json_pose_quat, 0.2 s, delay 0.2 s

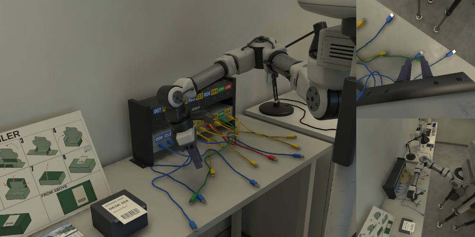R 563 149 897, -22 -25 -94, -73 69 -1, 24. Camera -183 848 1457, 71 -60 -38, -65 -76 -3
{"arm": {"position": [0.563, 0.149, 0.897], "rotation": [0.154, 0.390, -0.905, 0.069], "gripper": 0.024}}

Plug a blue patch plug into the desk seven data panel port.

{"arm": {"position": [0.529, 0.191, 0.885], "rotation": [0.136, 0.149, -0.979, 0.021]}}
